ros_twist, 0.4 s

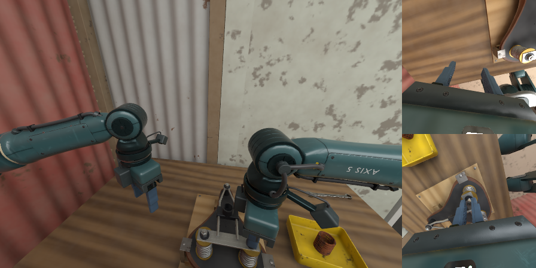R 324 -58 151, 1 0 -100, -98 21 -1, 12. L 353 204 176, 1 0 -100, -49 -87 0, 60. Base. Camera 120 17 469, 90 17 -40, 18 -98 0

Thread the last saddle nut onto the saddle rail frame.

right_twist: {linear: {x: 0.002, y: -0.001, z: -0.019}, angular: {x: 0.00, y: 0.00, z: 0.00}}
right_gripper: {position: 0.000}
left_twist: {linear: {x: 0.000, y: 0.000, z: 0.000}, angular: {x: 0.00, y: 0.00, z: 0.00}}
left_gripper: {position: 0.060}
cmd_vel: {linear: {x: 0.000, y: 0.000}, angular: {z: 0.000}}
